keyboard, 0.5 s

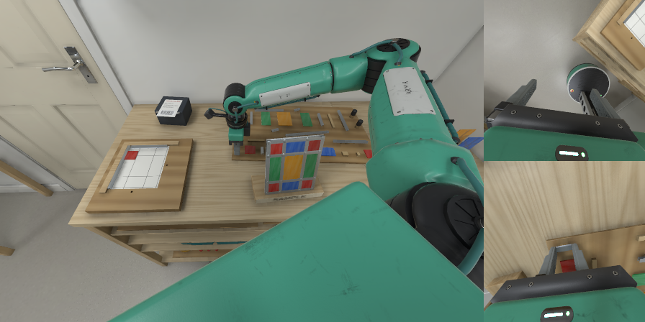R -16 518 468, 0 100 0, 3 0 100, 31. L -509 275 27, 0 100 0, 88 0 47, 110. Base. Head -28 52. Camera 549, 0 79 62, 100 0 0

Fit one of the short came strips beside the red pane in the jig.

R> a5 r27 x10
